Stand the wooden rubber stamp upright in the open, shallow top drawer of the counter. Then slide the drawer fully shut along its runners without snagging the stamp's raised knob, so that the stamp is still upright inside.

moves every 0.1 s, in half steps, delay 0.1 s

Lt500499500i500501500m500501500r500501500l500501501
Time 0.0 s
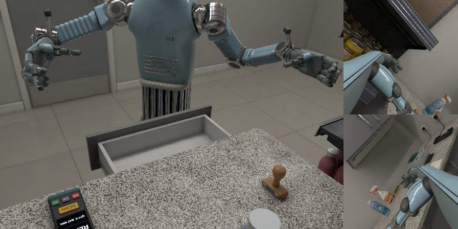C531 R431574429594501465465509407108t516523626i525655627m507655627r489656622l472656603e376595547 L609587464430503429429509570108t516477626i525345627m507345627r489344622l472344603e581621583

L490500498502502501500t500495500i500505500m500505500r500505500l500503502
L474502494506508500500t500495500i500505500
L452506485511512500500t500495500i500505500m500505500r500505500l500502502
L432508476516516498500t500498500i500501500m500501500r500504500l500502501
L420510462519518497500t500493501i500505501m500503500
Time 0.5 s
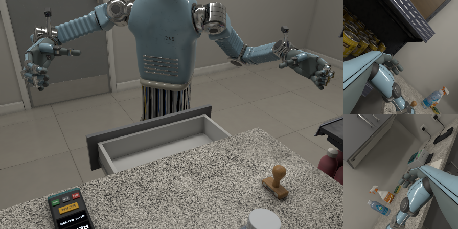C531 R431574429594501465465509407108t516523626i525655627m507655627r489656622l472656603e376595547 L601589462425507434434504575105t516472626i525351627m506350627r489350622l472347605e583619584

L419514449519514495500t500497500i500502500m500501500e548484465
L424516436521508491500t500493500i500506501m500504500e548508433
L437514426522504487500t500502499i500499499m500501500e547522402
L454514415520496486500e540526380
L467516410517490485500
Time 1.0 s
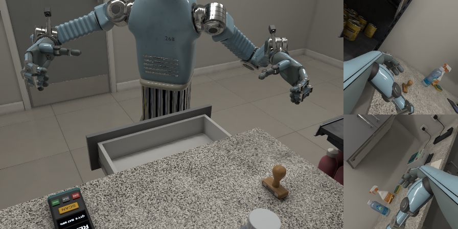C531 R431574429594501465465509407108t516523626i525655627m507655627r489656622l472656603e376595547 L580594442422527444440493580098t516468626i525354627m506353627r489352622l472349606e598619563

L477518405517488485500t500501500i500499500
L485518402517484483500t500500499
L491520402517482483500
L497522404519482484500
L500526406518482486500e500474384
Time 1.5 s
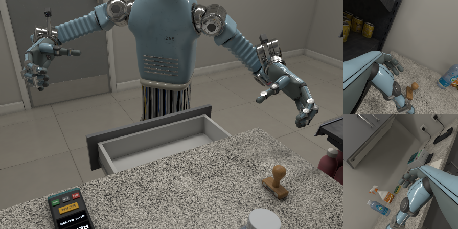C531 R431574429594501465465509407108t516523626i525655627m507655627r489656622l472656603e376596547 L576600418434545440429490570100t516469627i525353627m506353627r489352622l472349606e602621533

L502528406518484486500t500500499
L501528416520486486500
L498526433517488489500
L497522452514492492500
L498518467510496495500
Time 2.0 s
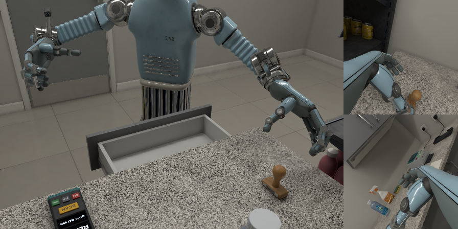C531 R431574429594501465465509407108t516523626i525655627m507655627r489656622l472656603e376596547 L577608395450563441419488557100t516469626i525353627m506353627r489352622l472349606e598613502

L498512482505498498500
hold
L498500499
hold
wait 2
L494510493t500499502i500507500m500507500r500507500l500507500
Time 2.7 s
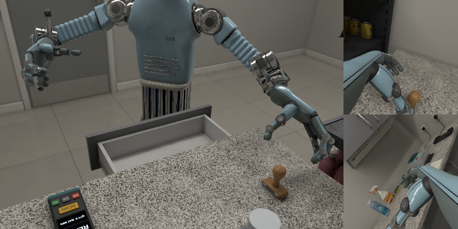C531 R431574429594501465465509407108t516523626i525655627m507655627r489656622l472656603e376595547 L577609392451565442418488556100t516469626i525353627m506353627r489352622l472349606e597613500

L486520486t500492503i500512500m500512500r500512500l500512500
L480526479t500489501i500512500m500512500r500512500l500511499e486506486
L478528474t500489500i500512500m500512500r500512500l500510499e483506483
L478530474500500500500i500512500m500512500r500512500l500511499
L479530477t500494499i500512500m500512500r500512500l500512500
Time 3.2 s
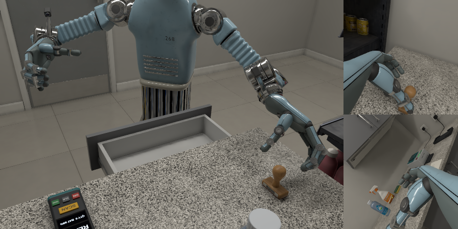C531 R431574429594501465465509407108t516523626i525655627m507655627r489656622l472656603e376596547 L572616387451565442418488556074t516460628i525369627m506369627r489368622l473366606e592615496

L483522483t500492500i500512500m500512500r500512500l500512500
L489514489t500489500i500512500m500512500r500512500l500512500
L494506493t500489500i500512500m500512500r500512500l500512500
Lt500489499i500512500m500512500r500512500l500511500
Lt500489499i500505500m500505500r500505500l500505500
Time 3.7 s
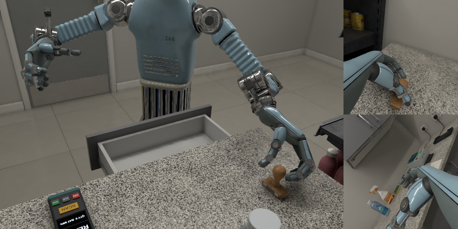C531 R431574429594501465465509407108t516523626i525655627m507655627r489656622l472656603e376596547 L569620383451565442418488556041t516446628i525389627m506388627r489388622l473386606e589616494

Lt500489499i500504500m500504500r500504500l500504500
Lt500489501i500502500m500502500
Li500501500m500501500r500504500l500504500
Lt500500499i500501500r500505500l500504500
Lt500501498i500503499m500503499
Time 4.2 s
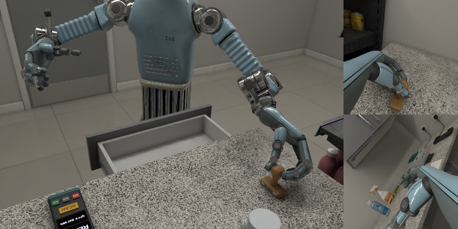C531 R431574429594501465465509407108t516523626i525655627m507655627r489656622l472656603e376596547 L569620383451565442418488556024t516433629i525393627m506392628r489395622l473392606e589616494

L499496502l500502500
L496482505500502500500t501494499i500506500m500507499r500505500l500505500
L487466510500504500500t500494498
L464458527500506500500t500493499i499507500m500508500r500507500l500507500
L438458542500508500500i499505500e500494494
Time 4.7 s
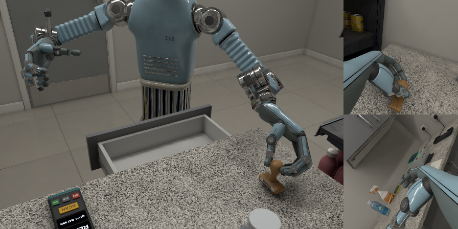C531 R431574429594501465465509407108t516523626i525655627m507655627r489656622l472656603e376596547 L567615385450565443419488558022t516434628i525397627m506395628r489402622l473399606e590615493

L421468553500510500500t501493499e494500493
L415480557500510500500i500503500e486508492
L412490560502508501500i500503499m500506498e478512491
L412494560502508501500t500493499e473514487
L410498559500510500500e467516485
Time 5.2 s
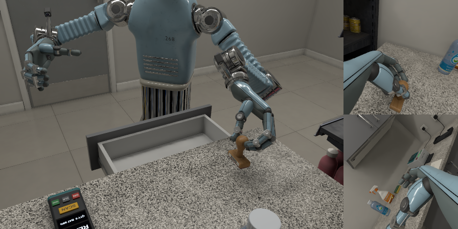C531 R431574429594501465465509407108t516523626i525655627m507655627r489656622l472656603e376595547 L544609400446565447424488563023t516435629i526398628m507395629r489406622l473403606e585617491

L408500559500510500500t500494499e462518483
L408504559502510501500e456516481
L408506559502510501500e450516478
L409512557500512500500e451518483
L410518555500514500500e451520489
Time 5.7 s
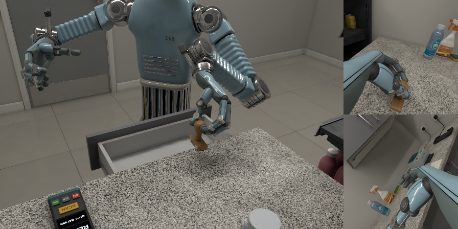C531 R431574429594501465465509407108t516523626i525655627m507655627r489656622l472656603e376596547 L519610417442566452429488570021t516435629i525399628m507396628r489406622l473403606e573622486

L410528553502516501500e454522497
L414538550501518503500e461524506
L419552541501522503500e479528520
L429566532502526501500e497526531
L442580522500526500500e516522541
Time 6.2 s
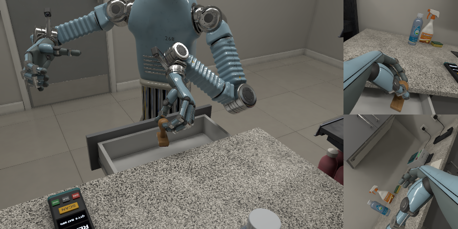C531 R431574429594501465465509407108t516523626i525655627m507655627r489656622l472656603e376596547 L495621430434565463442488581023t516436629i525399628m507395628r489406622l473403606e565629489

L454590514500526500500e529518546
L468592509502522501500e534514544
L481588505502516501500t500495499m500505499e531510536
L490572503500510500500e523506528
L497556501500506500500e517504522
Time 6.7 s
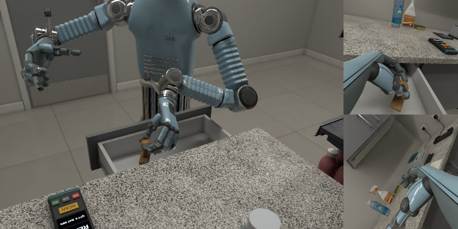C531 R431574429594501465465509407108t516523626i525655627m507655627r489656622l472656603e376595547 L485645434428566476459488590022t516436629i525399628m507395628r489406622l473403606e571633499

L500542500500504500500
L500530500
L502520501
L502514501
L501512498
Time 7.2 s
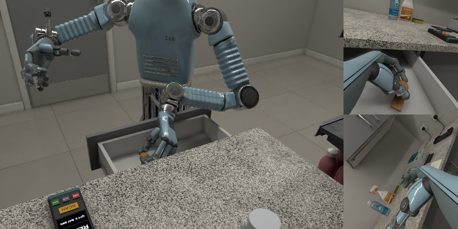C531 R431574429594501465465509407108t516523626i525655627m507655627r489656622l472656603e376595547 L484654434428566478461488591022t516436629i525399628m507395629r489406622l473403606e573634502

L501510498
hold
hold
hold
R506512511499498502500t500508501i500488500m500488500r500488500l501494503 Lt500497500i500501500m500502500
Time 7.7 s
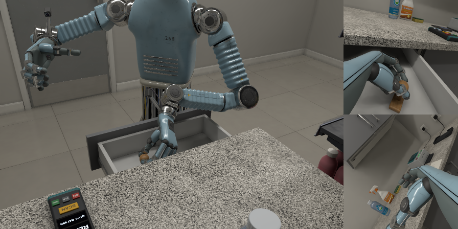C531 R431574429594501465465509407108t516523626i525655627m507655627r489656622l472656603e376595547 L484655434428565478461488591022t516436629i525399628m507396628r489406622l473403606e573634503

R511526526500496504500t500510502l500491503 L504500501t500499500i500501500m500501500
R520544542501494509500t500511500i500488500m500488500r500488500l500488502 L507490503t500501500i500498500m500498500r500498500l500498500
R528558554502492511500t500512500i500488500m500488500r500488500l500488500 L511476504500502500500t500504500i500495500m500496500r500495500l500495500
R533564564501490513500t500511500i500488500m500488500r500488500l500489499 L517452505t500505500i501488499m500491499r500488500l500487501e518484486
R534566567501488513500t500507500i500495500m500495500r500495500l500496499 L521434506t500514497i500478499m500483499r500473500l500477502e517480479
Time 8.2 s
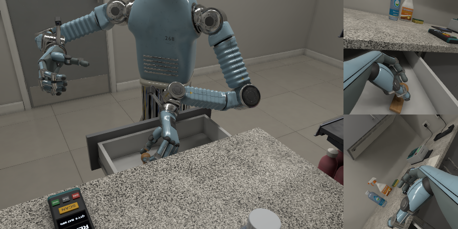C531 R437588442595510471470507405079t516539629i525634627m506635627r489635622l473637607e376598559 L487650434428565478462488592032t516440630i526393628m507391628r489400622l473397607e575632502

R536566568503486514500i500496500m500496500r500496500l500497500 L518424503500498500500t500515498i499476500m500477499r500474501l500477501e510480474
R538564568503486514500t500504499l500498500 L513422501t500510498i499484500m499483499l501483499e501480470
R539564571502484516500t500504500 L508432501t500504500m499492499r500489499l500489498e496482471
R539564571504484517500t500501500m500499500 L504444500l500492498e493488474
R537564570504484517500t500503500i500498500m500499500 L501460498497500501500t500498499e493492480
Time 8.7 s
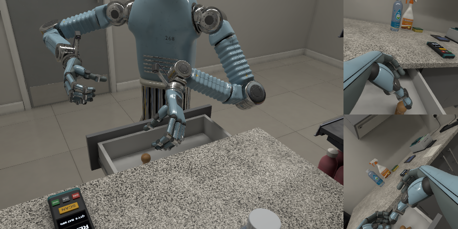C531 R447607462596524483481506402070t516545628i525631627m506631627r489631622l473634606e375594573 L490631435428565478461488591068t516454628i525370627m506370627r489371623l473369607e576627495

R535564570504482517500t500503500i500499500 L500476500r500498500
R535564570503482519500i500497500m500498500 L500486500t500499500l500499500
R533568569503484519500t499500500i500501500m500499500
R530570566503486519500t500501500i500501500m500501500
R528570565503486519500m500501500
